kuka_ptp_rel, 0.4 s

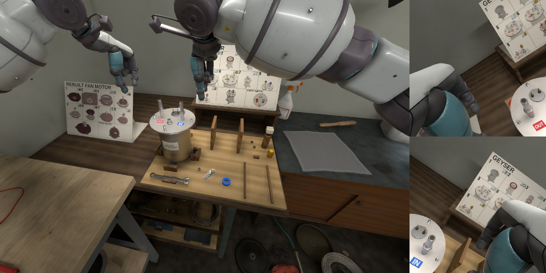R joints 123 18 -73 104 -120 101 -102, 712 114 367, 1 0 -100, 100 0 1, 25, tips 21 27 153, 22 90 155, 9 54 92. L joints 106 68 -52 111 71 -87 38, 711 384 369, 0 0 -100, -100 -1 0, 24, tips 21 -27 153, 22 -89 155, 9 -54 93. Torso joints 416. Base. Head 11 40. Camera 227 16 578, 76 14 -64, 19 -98 0

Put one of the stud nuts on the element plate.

R: GRIP(82.3)
R: SET_thumb({thumb_x 0.4, thumb_y -34.9, thumb_z -2.0})
R: SET_index({index_x -0.1, index_y 31.9, index_z -2.5})
L: GRIP(23.5)
